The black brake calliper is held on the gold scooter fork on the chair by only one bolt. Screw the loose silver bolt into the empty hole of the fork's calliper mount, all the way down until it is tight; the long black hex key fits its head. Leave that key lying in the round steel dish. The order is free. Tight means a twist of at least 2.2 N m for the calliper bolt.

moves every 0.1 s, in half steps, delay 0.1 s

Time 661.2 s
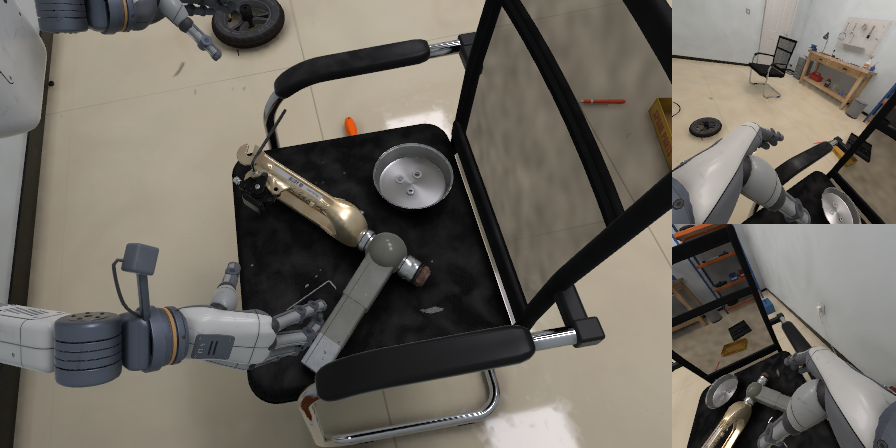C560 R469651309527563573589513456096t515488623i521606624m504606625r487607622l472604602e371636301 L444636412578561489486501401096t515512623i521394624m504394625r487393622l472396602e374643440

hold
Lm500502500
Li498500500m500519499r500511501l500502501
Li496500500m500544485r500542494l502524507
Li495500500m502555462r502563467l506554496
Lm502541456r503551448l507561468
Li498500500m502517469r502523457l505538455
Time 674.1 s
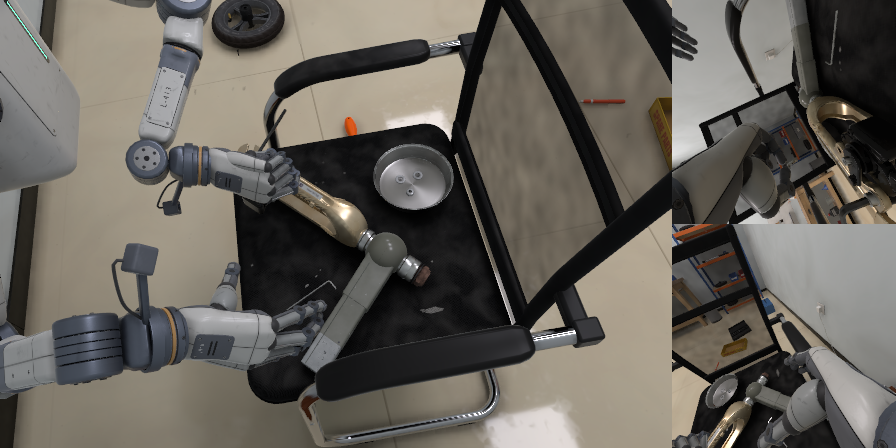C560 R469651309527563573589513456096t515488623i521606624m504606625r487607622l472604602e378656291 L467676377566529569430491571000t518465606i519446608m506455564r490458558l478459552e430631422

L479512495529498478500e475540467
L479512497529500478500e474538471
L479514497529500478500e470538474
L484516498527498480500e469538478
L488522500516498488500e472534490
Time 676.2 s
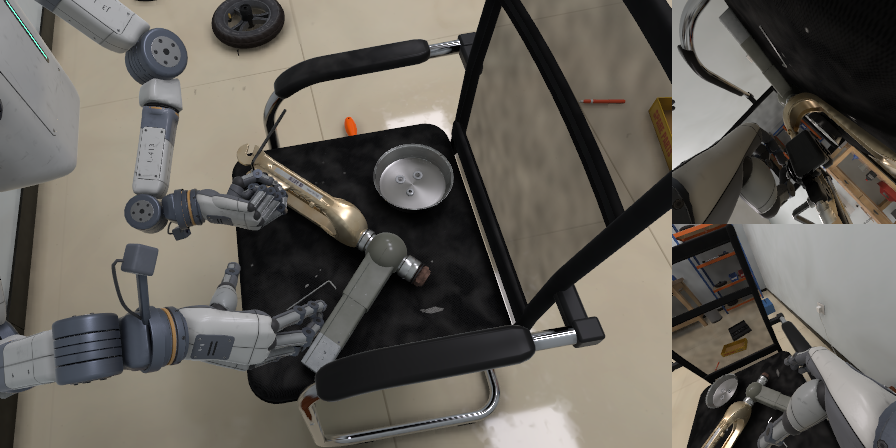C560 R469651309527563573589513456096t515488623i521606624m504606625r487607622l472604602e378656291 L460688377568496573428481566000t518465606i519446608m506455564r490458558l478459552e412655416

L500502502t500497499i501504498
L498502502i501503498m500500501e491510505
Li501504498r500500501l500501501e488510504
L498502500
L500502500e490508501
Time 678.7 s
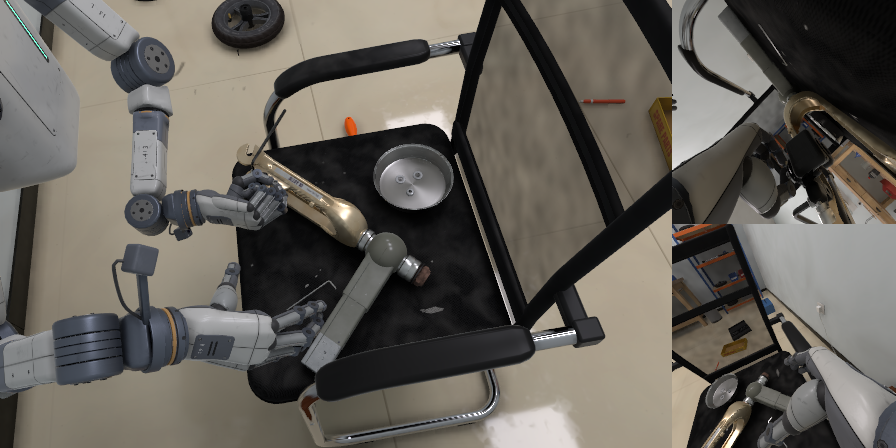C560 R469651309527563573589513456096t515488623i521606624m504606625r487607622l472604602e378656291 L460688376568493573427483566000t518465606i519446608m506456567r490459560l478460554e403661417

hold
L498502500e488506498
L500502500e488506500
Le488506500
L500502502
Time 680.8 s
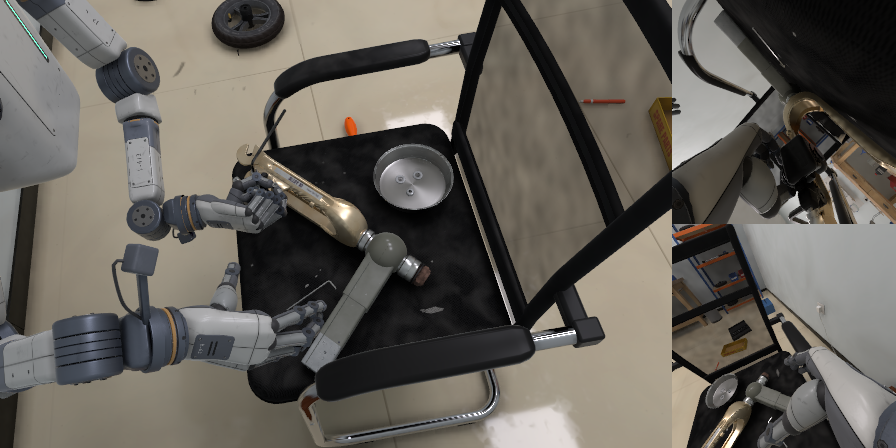C560 R469651309527563573589513456096t515488623i521606624m504606625r487607622l472604602e378656291 L459689376568489572427485567000t518465606i519445608m506456567r490459560l478460554e396665416

Li500502499
Lt500499500i500501500r500500499l500500499
Lt501501500i500499500m500500499
Lt501504501i500497500
Lt501506501i500494500
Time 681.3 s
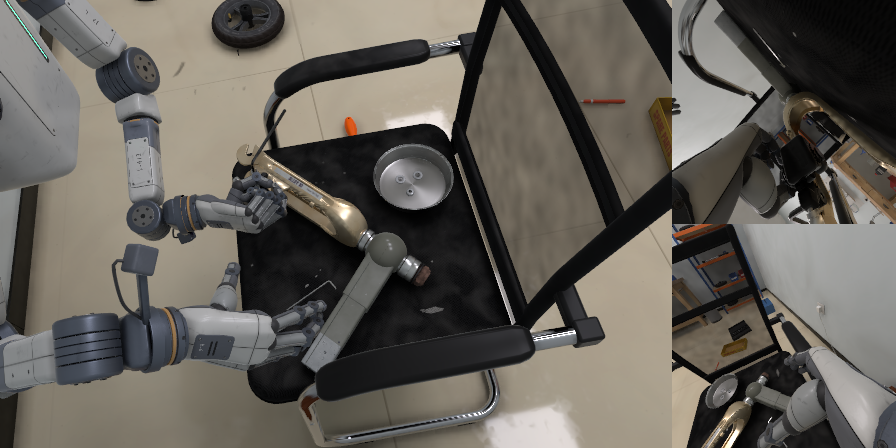C560 R469651309527563573589513456096t515488623i521606624m504606625r487607622l472604602e378656291 L459689376568489572427485567000t518466606i519445608m506456568r490459560l478460554e396665416

Lt500506500i499491499m500500502r500500502l500500502
Lt499502499m500500505r500502503l500500503
Li499496500m500500506r500502503l500500503
Lr500501503
Lt500499500m500500503l500500502
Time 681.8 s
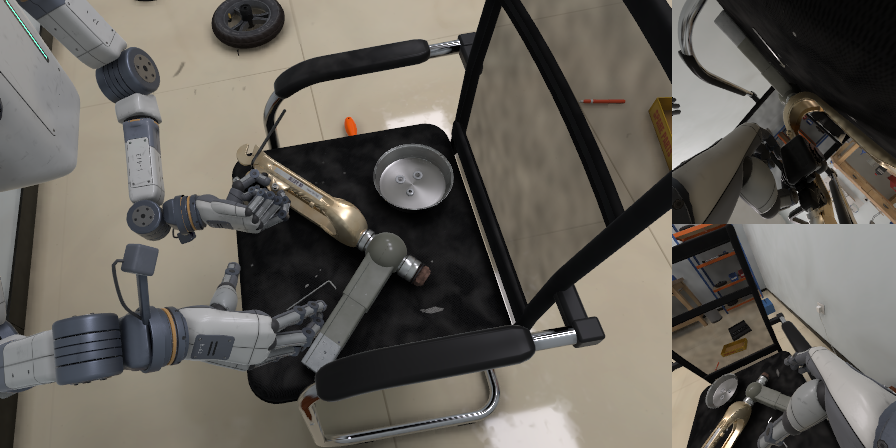C560 R469651309527563573589513456096t515488623i521606624m504606625r487607622l472604602e378656291 L459689376568489572427485567011t518472606i518436607m506457571r490460562l478460556e396665416

Lr500500502
Lr500500502
hold
Lr500499501l501501501
Le514494498
L500500498e524490499
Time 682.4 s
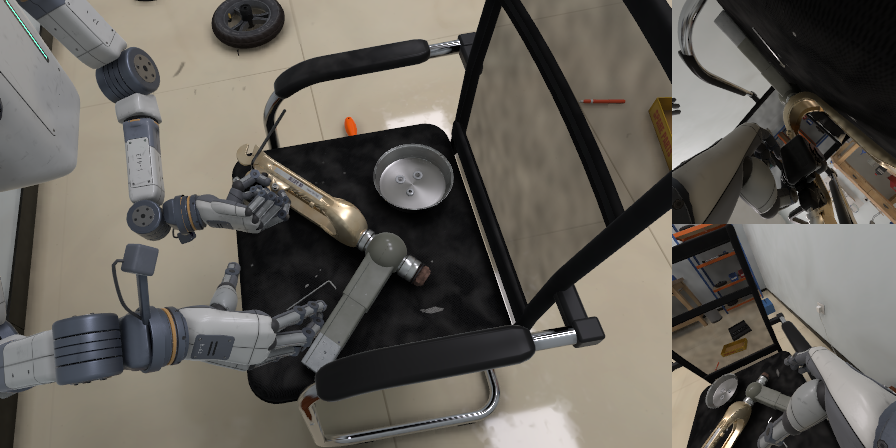C560 R469651309527563573589513456096t515488623i521606624m504606625r487607622l472604602e378656291 L459690376568489572427485567010t518471606i518435608m506457574r490460566l478460559e396665416

Rt500504501i500496501m500495500r500495500l500497502 L500498498e524490497
L495490493e509496495
Ri500494501m500495500r500495500l500497502 L490478483e505496491
Rt500504501i500498501m500499500r500496500l500497502 L487464480e509494491
Rt500511502i500495501m500498500 L487450480498500500500
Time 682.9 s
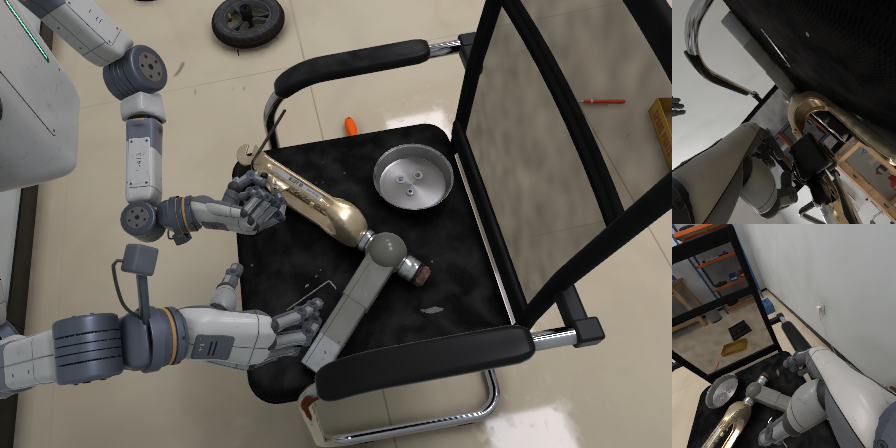C560 R469651309527563573589513456093t515492624i521600626m504601625r488601622l472601604e378656291 L458686373568489572427485567010t518471606i518435608m506457574r490460566l479461559e400663416

Rt500504501i500499500m500499500 L490448487490500503500e501502506
R500502502t500510501i500495500m500497500 L494456499481500507500e488508516
R508506515493490495500t500496499i500501499m500498500 L495470509473502510500e473516524
R517512534484476488500t500503500i500499500m500498500 L498484516467502511500e463520527
R520518542480472485500t500494499i500503499 L499490520465500511500e470514530
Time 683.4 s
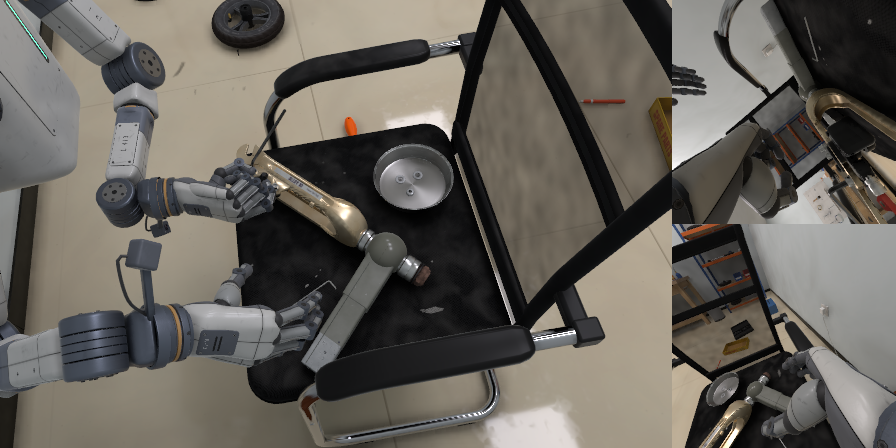C560 R470652312524565572592510461082t515500625i521596626m504598625r488599622l472599605e378656291 L455676372569506572429491569010t518471606i518435608m506457574r490460566l479461559e398664418

R520518544480472485500 L499490520465502511500
R518516544482472486500t500496499 L499490520465502511500
R518518544482472486500 L499490520465502513500
R520518542482472484500m500501500 L499490520467502513500
R520518544480470485500 L499490522465502511500
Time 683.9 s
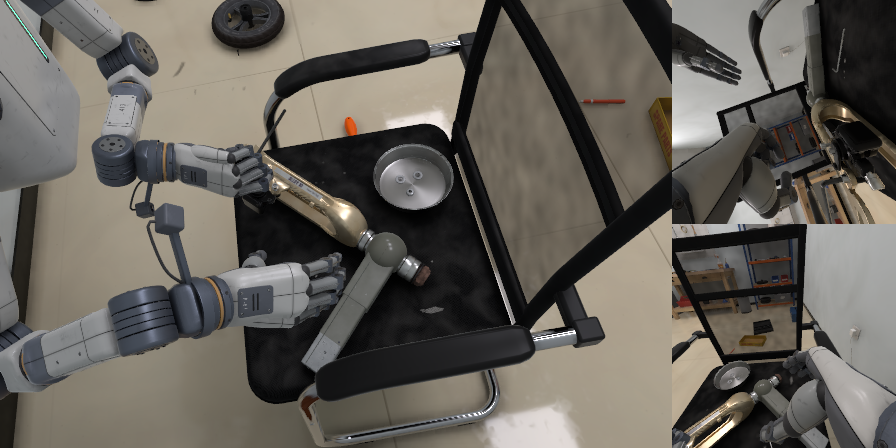C560 R475658323515575565599492487087t515496624i521599625m504598625r488599622l472599605e384656290 L455674377568537564430506571010t518471606i518435608m506457574r490460566l479461559e393666427

R518516544480472485500 L497492521465502511500
R518516542482472484500 L497492523465502513500
R518518542482472486500 L499490522467500513500
R518518544482472486500 L501490522465500511500
R518518544482472484500 L499492522465502511500e490492544
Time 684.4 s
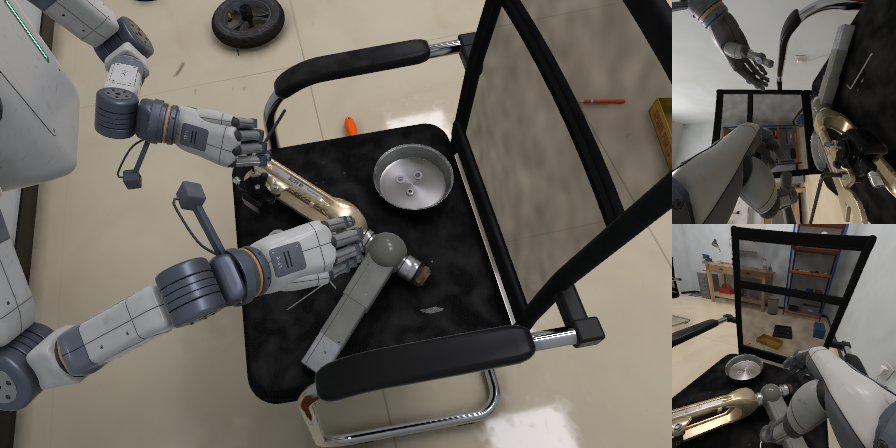C560 R480663335509584553596478518088t515495624i521599625m504599625r488599622l472599605e392655289 L454672383562563546429521567010t518471606i518435608m506457574r490460566l479461559e389666437

R518518544482472484500 L499494524465502513500
R518518544482472486500 L499492524465502513500
R518516542482472486500 L499492522467502511500
R518516544482472484500 L499492524465502511500
R518518544482472484500 L499494524465502513500
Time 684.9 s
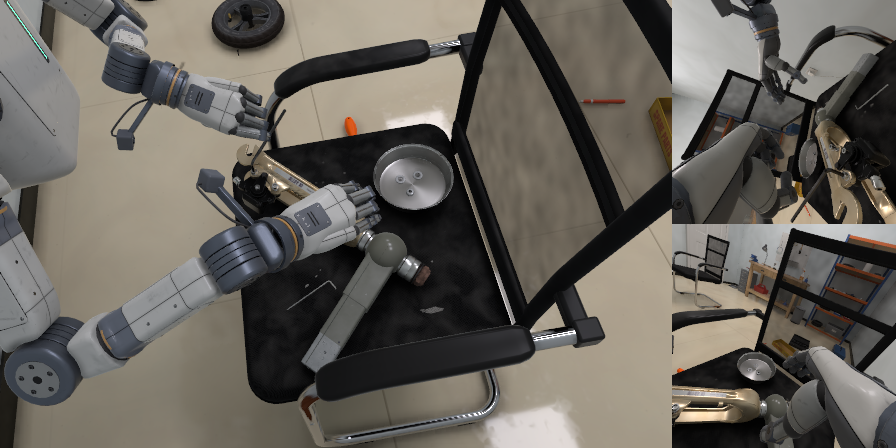C560 R485668347508591540583472547088t515495624i521599625m504599625r488599622l472599605e403654290 L454671388555581521427534559010t518471606i518435608m506457574r490460566l479461559e385663449

R518520544482472484500 L499494524465502513500
R518520542482470484500 L501494524465502511500
R515524538482472486500 L502494526465502511500
R513528535482474486500 L499494524465502513500
R510536529486480488500 L499500522467502513500
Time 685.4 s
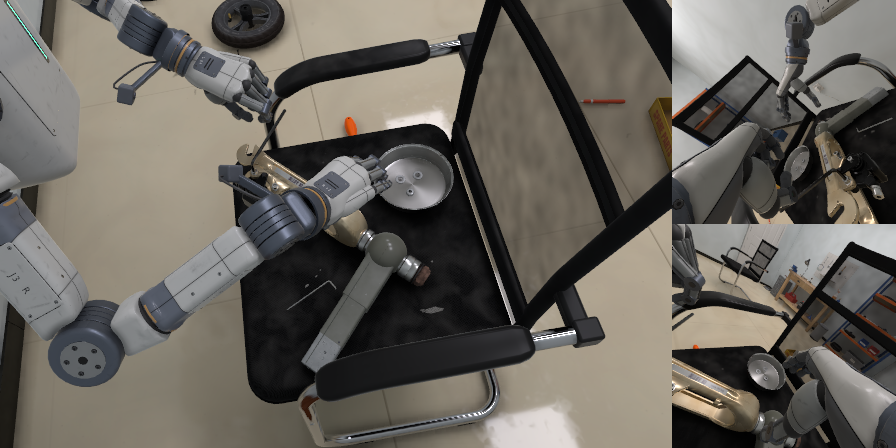C560 R490675358512596526563473573088t515495624i521599625m504599625r488599622l472599605e414653295 L453670393544589491423543548010t518471606i518435608m506457574r490460566l479461559e378657462

R507542521491488493500 L501508520469502510500
R506550513 L498518516481500507500
R503558508500498500500 L497530510e481490511
R501564504 L497538506e484498502
R500562502 L497540506
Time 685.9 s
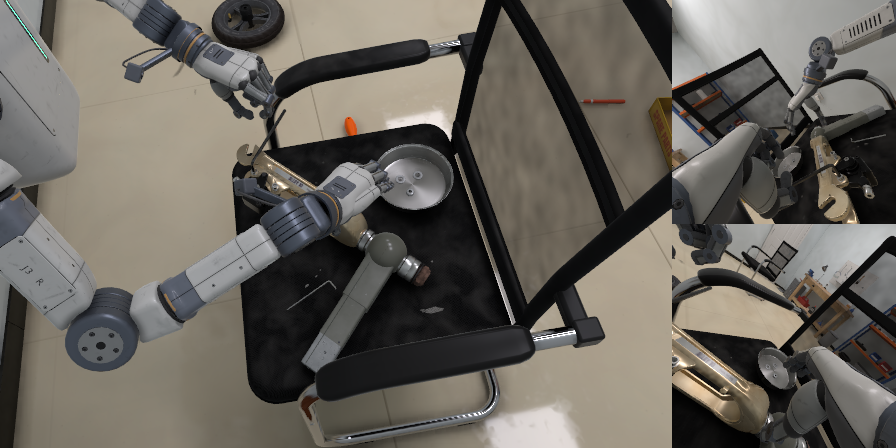C560 R492688362514597521555475580088t515495624i521599625m504599625r488599622l472599605e416655300 L452674397538589475420545540010t518471606i518435608m506457574r490460566l479461559e372651470

R500540500 L496528503
R500514500 L498510500
L500502500500500500500
hold
hold
L503508492
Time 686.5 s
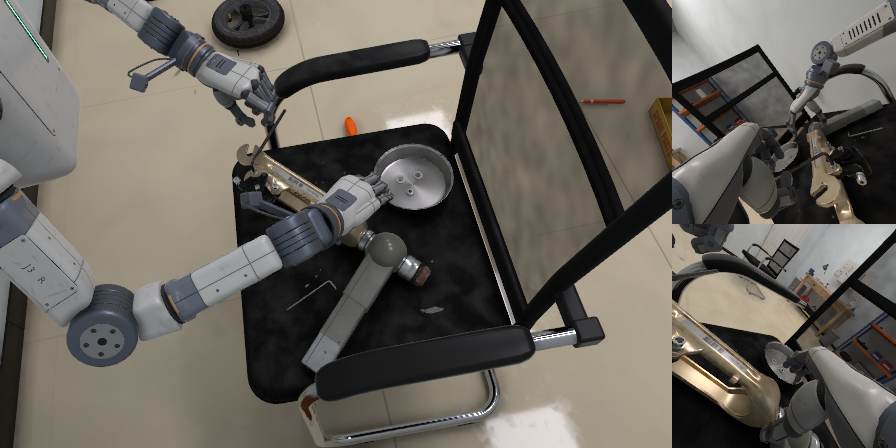C560 R492695362514597521555474579088t515495624i521599625m504599625r488599622l472599605e414657302 L452679397538589475421545540010t518471606i518435608m506457574r490460566l479461559e369652469

L506520485500502502500
L508524483
L508520485502502500500
L507518489
L505516493500500500500
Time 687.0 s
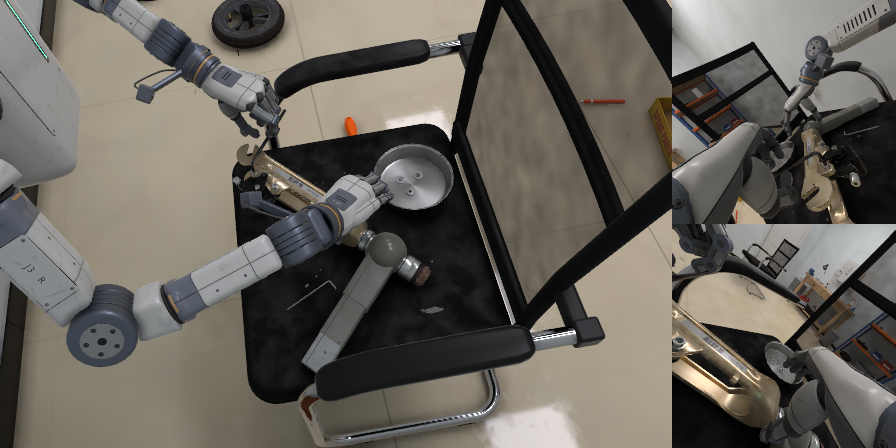C560 R492695362514597521555474579088t515495624i521599625m504599625r488599622l472599605e414657302 L453683394537589475421544542010t518471606i518435608m506457574r490460566l479461559e371654466

L504510497
hold
hold
Lt500495500i501505500
L500500500
Li501505500
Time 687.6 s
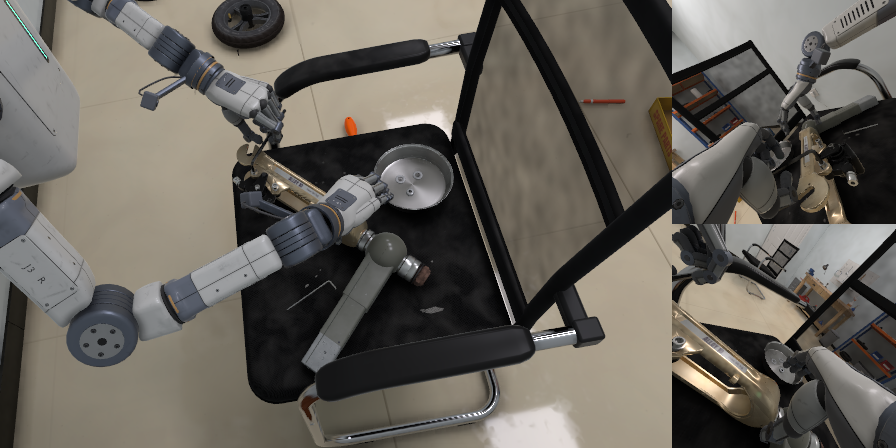C560 R492695362514597521555474579088t515495624i521599625m504599625r488599622l472599605e414657302 L454686393537589475421544542006t518468606i518438608m506457574r490460566l479461559e371656465

Li500505500
Lt500499500i500505500
Lt500499500i500505500
Lt500497500i501505500
Lt500497500i501505499
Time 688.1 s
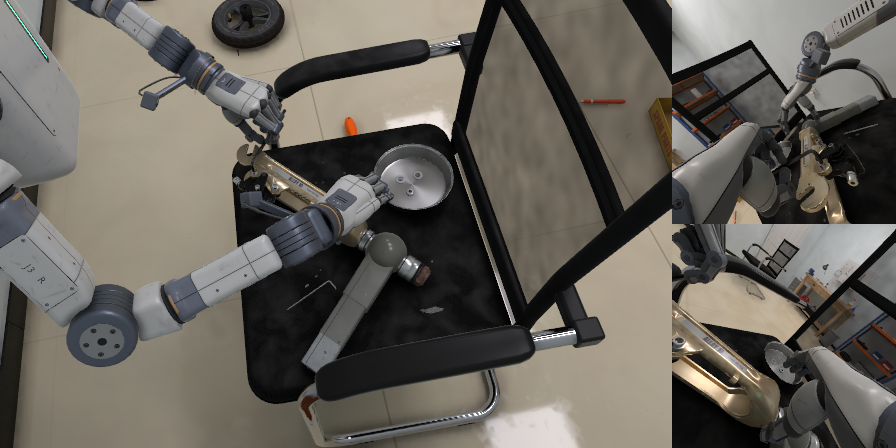C560 R492695362514597521555474579088t515495624i521599625m504599625r488599622l472599605e414657302 L454686393537589475421544542000t518465606i519444608m507457574r490460566l479461559e371656465

Lt500497500i500500499
Lt500501500i500501499
Lt500499498i500504498m500500499r500500499l500500499
Lt500498498i501505498m500500497r500500497l500500497
Li501505498
Lm500500497r500500497
Lt500497499m500500497r500500497l501499498
Lm500500497l501499498
Lm500500497r500500497l501499498
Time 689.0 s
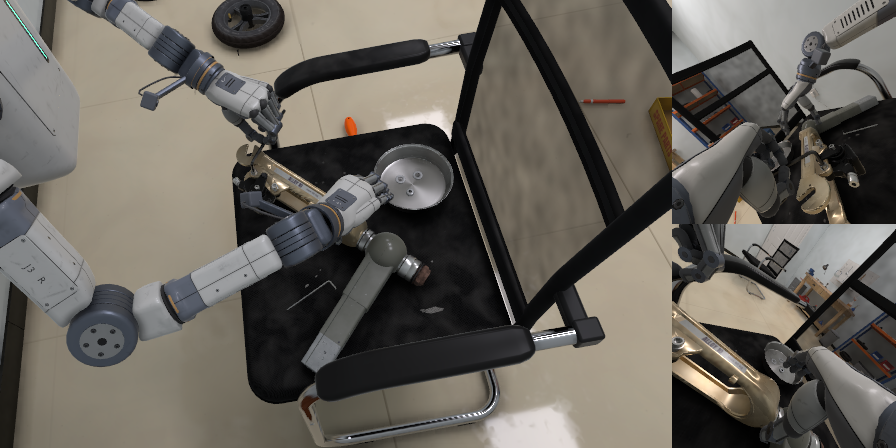C560 R492695362514597521555474579088t515495624i521599625m504599625r488599622l472599605e414657302 L454686393537589475421544542000t518463606i519448608m507457570r490460561l479460556e371656465

Lm500500497l500500498
hold
Lm500499498r500499498l500499498
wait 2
L500496500m500500499r499498499
L502492500
L502490500
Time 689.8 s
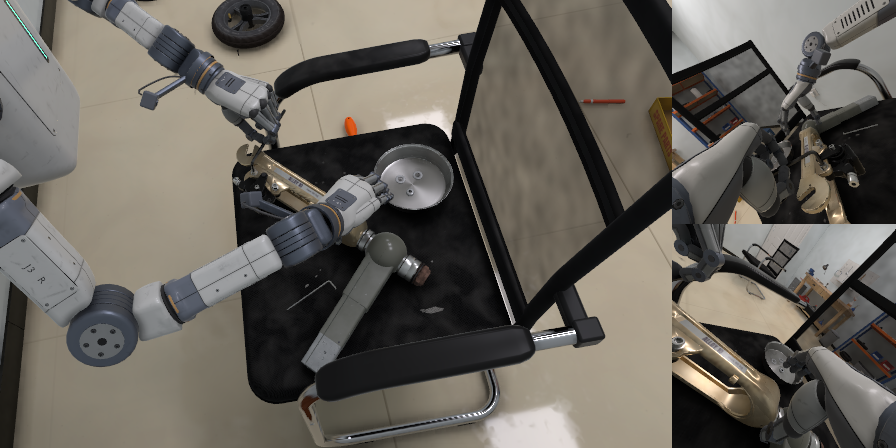C560 R492695362514597521555474579088t515495624i521599625m504599625r488599622l472599605e414657302 L454685393537590475421544542000t517463606i519448608m507456565r490458557l479459552e371656465

L502486498i501505497
L502480498
L501478496
L503478495500504500500
L509480491498510502500
